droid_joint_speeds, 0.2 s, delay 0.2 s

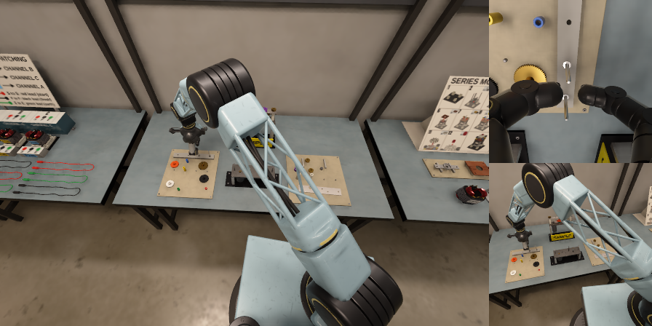R joints -48 58 -3 76 0 43 39, 636 583 951, 6 1 -100, 99 12 6, 15, tips 0 -20 158, 30 125 157, 0 18 160, -30 125 157. Torso joints 651. Base. Camera 11 216 1791, 56 10 -82, 17 -99 0

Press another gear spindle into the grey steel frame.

[0.00, 0.09, 0.00, -0.01, 0.00, -0.07, 0.00, 0.92, 0.000, 0.009, 0.000, 0.000, 0.000, 0.000, 0.000, -0.011, 0.000, 0.000, 0.000, 0.000, 0.000, 0.000, 0.000, 0.00]
